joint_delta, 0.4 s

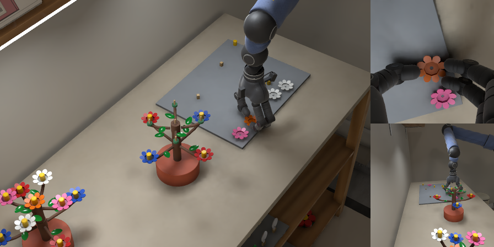R joints 115 37 -127 121 -61 8 28, 643 -186 20, -3 2 -100, -78 62 3, 34, tips 0 -30 160, 15 27 161, -15 26 161. Torso joints 550. Base. Camera 306 1153 1390, 27 -65 -71, -93 -36 -3

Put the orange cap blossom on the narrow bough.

R504502503502497505500495t500500498i500494499m500495499 B500500500
